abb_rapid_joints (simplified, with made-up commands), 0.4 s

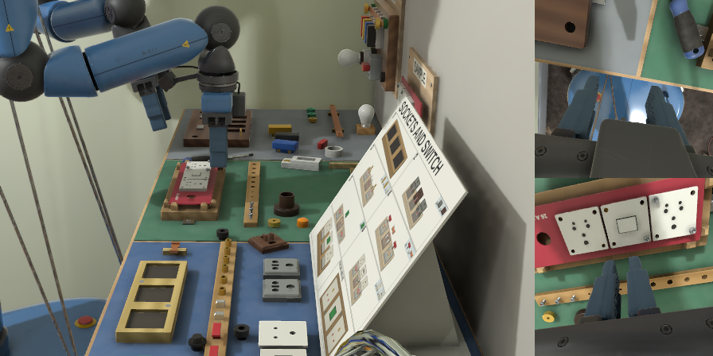R joints -14 -3 109 0 -106 14, 405 -134 64, 0 0 -100, 1 100 0, 14. L joints -45 -25 128 -11 -93 43, 279 75 75, 26 0 -97, 0 -100 0, 54. Torso joints 623. Base. Camera 483 -1483 510, 0 94 -34, 100 0 1
T_ROB_R: MoveAbsJ [-14.0,-2.7,109.2,0.1,-106.5,14.4], v10, fine, tool0;
T_ROB_R: g_MoveTo 13.7;
T_ROB_L: MoveAbsJ [-45.0,-24.7,128.3,-10.6,-92.7,43.3], v10, fine, tool0;
T_ROB_L: g_MoveTo 53.8;
Set_torso [622.9];
Set_base [0.0,0.0,0.0];

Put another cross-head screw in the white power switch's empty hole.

T_ROB_R: MoveAbsJ [-0.8,2.8,103.0,-0.1,-105.8,1.1], v300, fine, tool0;
Set_base [0.0,-0.1,0.0];
